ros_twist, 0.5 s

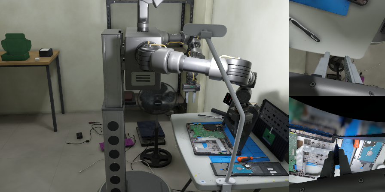R 525 -251 127, -1 -1 -100, 41 -91 1, 11. L 372 216 115, 0 0 -100, -100 -5 0, 33. Base. Camera -1 -1473 803, 4 93 -36, 100 -4 1

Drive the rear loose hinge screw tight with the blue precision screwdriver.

right_twist: {linear: {x: 0.001, y: 0.000, z: 0.000}, angular: {x: 0.01, y: 0.02, z: -0.76}}
right_gripper: {position: 0.000}
left_twist: {linear: {x: 0.000, y: 0.000, z: 0.000}, angular: {x: 0.00, y: 0.00, z: 0.00}}
left_gripper: {position: 0.033}
cmd_vel: {linear: {x: 0.000, y: 0.000}, angular: {z: 0.000}}
